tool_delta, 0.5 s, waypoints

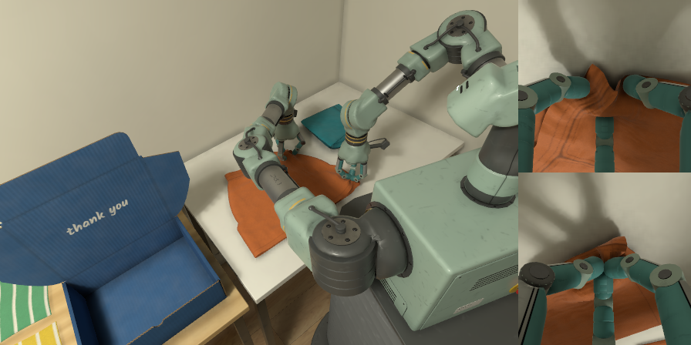R 207 748 696, 0 100 0, -41 0 -91, 0, tips 0 -9 143, 7 4 143, -6 2 142. L 12 772 857, 0 100 0, 100 0 10, 34, tips 0 27 144, 20 -11 143, -21 -12 143. Base. Camera 785, -8 71 70, 99 11 0

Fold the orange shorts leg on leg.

R500500500500500500528t500524483i471483473m528485475 L499499505500500500495t500497501i498501501m502501502 B500500500
